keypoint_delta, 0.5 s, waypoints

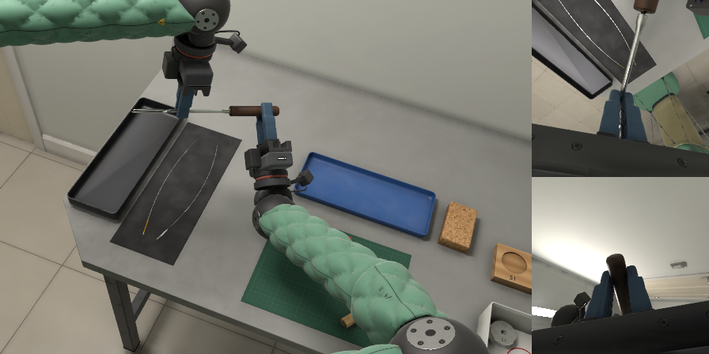R 63 767 782, -15 -48 86, -30 85 42, 18. L -90 730 736, -17 98 -12, 30 -7 -95, 4. Camera 1018, 7 78 63, 100 -9 0

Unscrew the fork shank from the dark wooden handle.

R500500499493515507504484492 L463559589573374340576404312
